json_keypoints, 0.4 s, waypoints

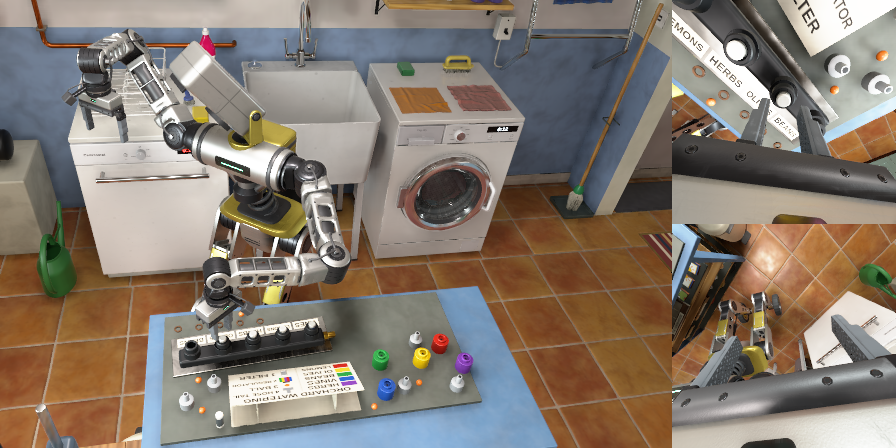R 251 -316 418, 0 0 -100, 0 -100 0, 110. L 483 206 126, 0 0 -100, 97 -22 0, 34. Base. Camera 1243 800 1316, -70 -29 -65, -44 90 8
{"right": {"points": [250.8, -316.1, 538.1, 250.8, -251.1, 418.1, 250.8, -381.1, 418.1]}, "left": {"points": [483.5, 205.8, 246.0, 509.7, 199.7, 126.0, 456.8, 211.8, 126.1]}, "base": [0.0, 0.0, 0.000]}

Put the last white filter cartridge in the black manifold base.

{"right": {"points": [250.6, -315.6, 537.6, 250.6, -250.6, 417.6, 250.7, -380.6, 417.6]}, "left": {"points": [483.6, 205.9, 258.0, 509.7, 199.7, 138.0, 456.8, 211.8, 138.1]}}
